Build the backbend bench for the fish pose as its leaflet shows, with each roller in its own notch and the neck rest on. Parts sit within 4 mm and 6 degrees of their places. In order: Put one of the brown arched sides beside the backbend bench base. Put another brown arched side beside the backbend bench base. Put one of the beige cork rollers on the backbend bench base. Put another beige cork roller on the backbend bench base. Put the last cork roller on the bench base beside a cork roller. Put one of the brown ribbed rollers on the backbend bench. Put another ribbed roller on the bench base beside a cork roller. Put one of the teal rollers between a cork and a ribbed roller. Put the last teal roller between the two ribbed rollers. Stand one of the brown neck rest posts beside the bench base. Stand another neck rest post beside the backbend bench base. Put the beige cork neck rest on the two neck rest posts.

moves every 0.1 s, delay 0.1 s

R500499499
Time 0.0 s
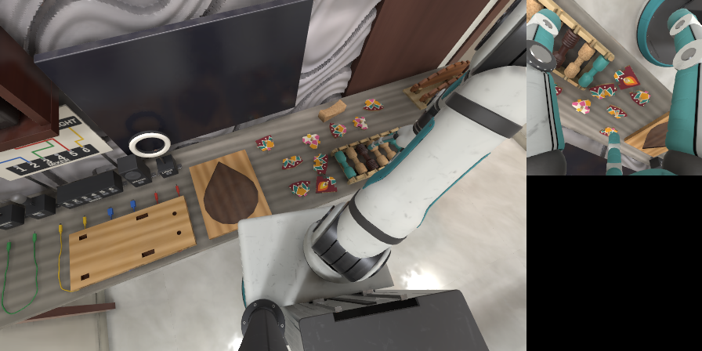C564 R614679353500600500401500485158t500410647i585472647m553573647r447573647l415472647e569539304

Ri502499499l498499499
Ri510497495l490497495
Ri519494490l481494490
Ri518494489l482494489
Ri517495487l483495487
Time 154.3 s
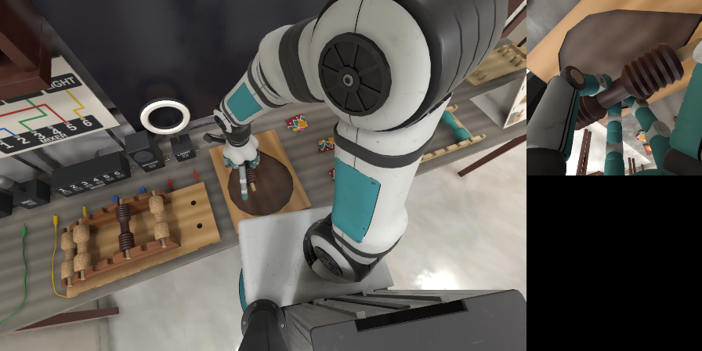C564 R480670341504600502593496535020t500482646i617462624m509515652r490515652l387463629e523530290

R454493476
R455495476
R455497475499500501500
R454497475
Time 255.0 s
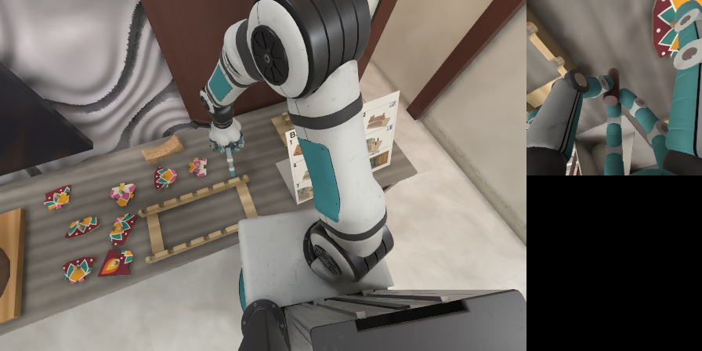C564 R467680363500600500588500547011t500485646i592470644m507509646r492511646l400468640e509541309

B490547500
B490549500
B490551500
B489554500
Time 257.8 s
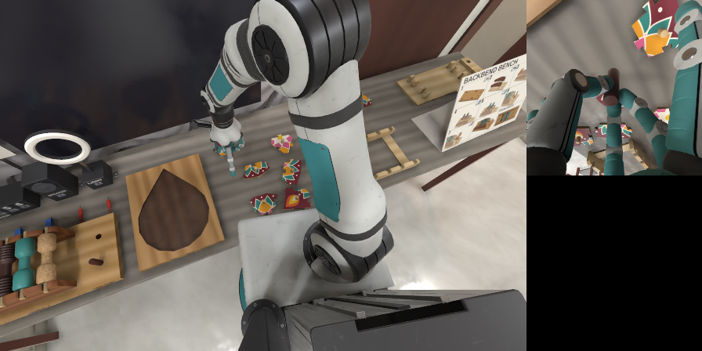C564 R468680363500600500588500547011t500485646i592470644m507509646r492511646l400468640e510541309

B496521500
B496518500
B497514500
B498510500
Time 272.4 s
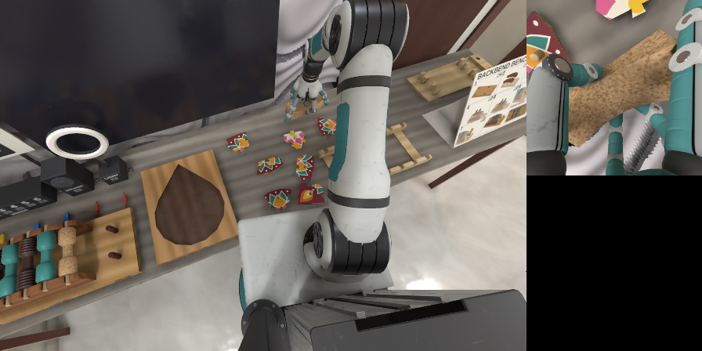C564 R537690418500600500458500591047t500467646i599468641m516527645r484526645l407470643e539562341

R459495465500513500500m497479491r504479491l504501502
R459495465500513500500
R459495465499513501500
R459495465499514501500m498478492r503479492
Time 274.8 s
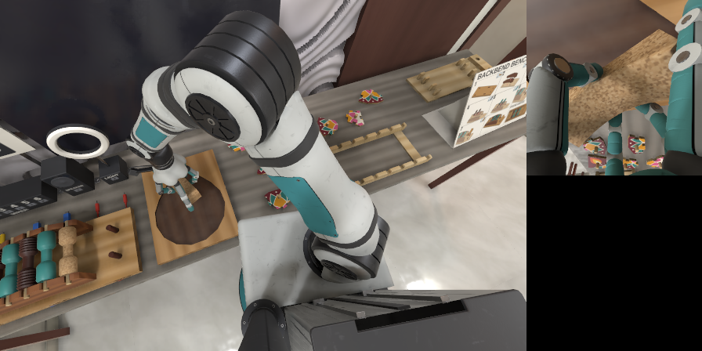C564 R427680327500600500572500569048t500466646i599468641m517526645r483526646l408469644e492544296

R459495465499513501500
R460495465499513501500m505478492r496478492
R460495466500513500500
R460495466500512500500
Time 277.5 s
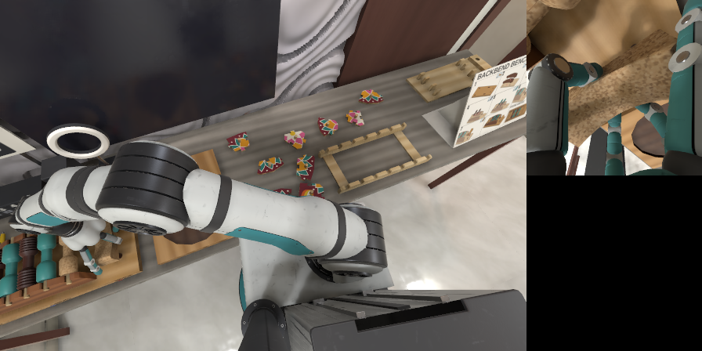C564 R377687286499600500594501535048t500466646i599468641m517526646r482525646l408469644e464569278

R502504500
R501503500
R501503500
R501504500500499500500
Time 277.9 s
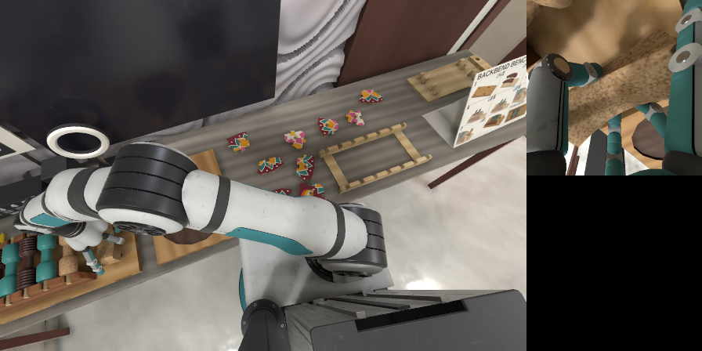C564 R377689286499600500593501535048t500466646i599468641m517526646r482525646l408469644e464570278

R501504500
R501503500500500500500
R501503500
R501503500
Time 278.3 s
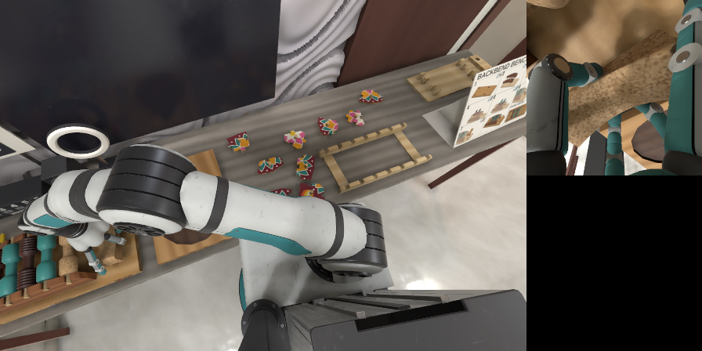C564 R377691286500600500593500536048t500466646i599468641m517526646r482525646l408469644e463571278

R501502499
hold
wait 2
Rt500515494i500499500m503489497r496488497l502501501
Rt500501500i501500500m500499500r500499500l500500501
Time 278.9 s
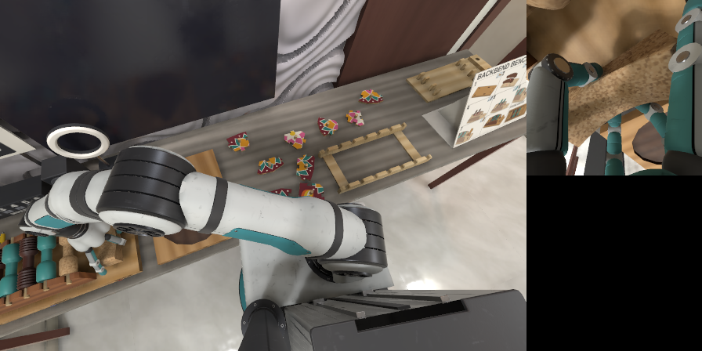C564 R377692286500600500593500536048t500466646i599468641m517526646r482525646l408469644e462572278

R501499500t500499500m501500500r499500500l500500501
Rm501501500r499501500l501500500
Rt500500499r498500500
R502499500m502501500r498501500l502501500
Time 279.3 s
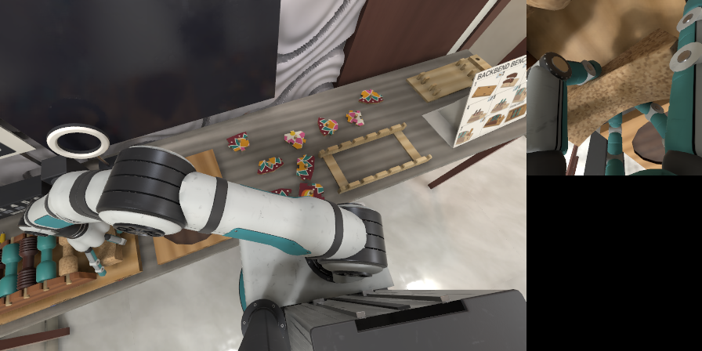C564 R377692286500600500593500536052t500463647i598468641m517527646r482527646l406469643e462572278

R502497500t500496500i502499498m505504500r495504500l498500499
R501493500t500491500i505498496m508508500r492509500l491498495
R501483500t500490500i513495490m507509500r493509500l487496491
R501472499t500495500i510496492l487496491
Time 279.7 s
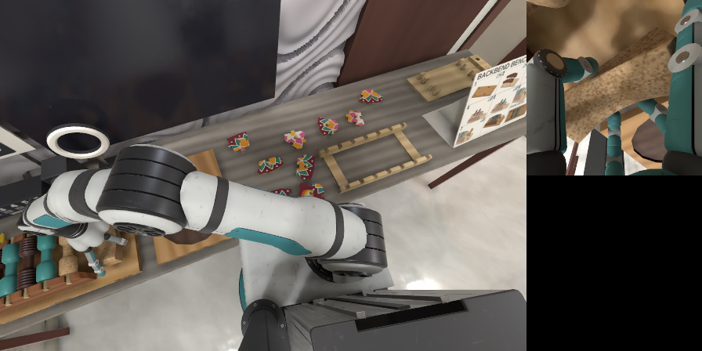C564 R377690286500600500593500536066t500457646i599468641m523533646r476533646l402468640e463571278

R503466493i512496490m503503501r498503501l490497492
R507465485i507498494l493498494
R510464476i507498494l495499496
R512462469
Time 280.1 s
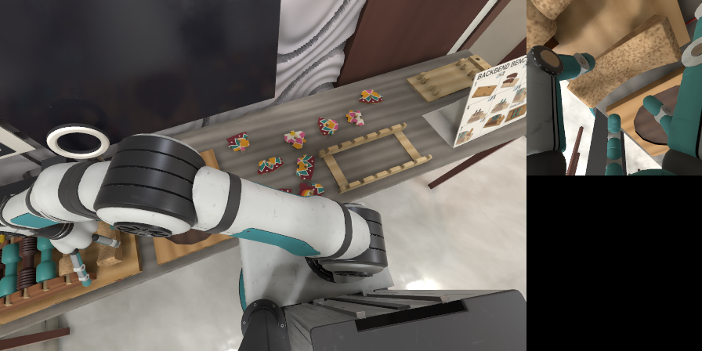C564 R379675282499600500593501536076t500454646i610464632m527537647r473538647l390464631e468564276

R513464467l499499499
R513469469
R510477477
R507485485
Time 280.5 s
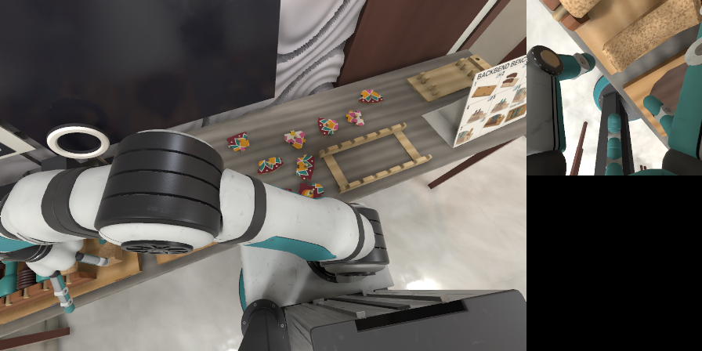C564 R384661268499600500593501536076t500454646i612463630m527537647r473538647l388463630e475554270

R504492492
hold
hold
hold
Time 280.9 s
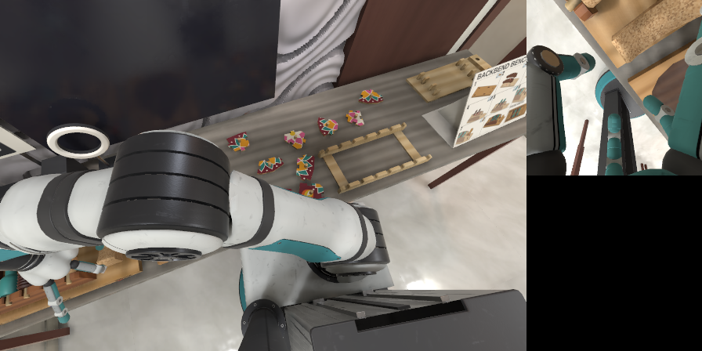C564 R385658265500600500593500536076t500454646i612463630m527537647r473538647l388463629e478551269

hold
hold
hold
hold
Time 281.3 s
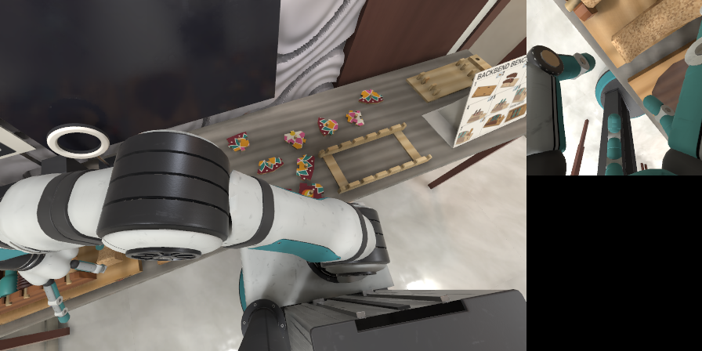C564 R385658265500600500593500536076t500454646i612463630m527537647r473538647l388463629e478552269

hold
hold
hold
hold
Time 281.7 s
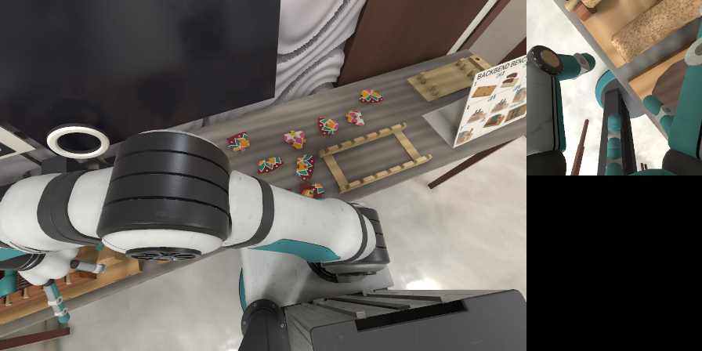C564 R385658265500600500593500536076t500454646i612463630m527537647r473538647l388463629e478551269

done
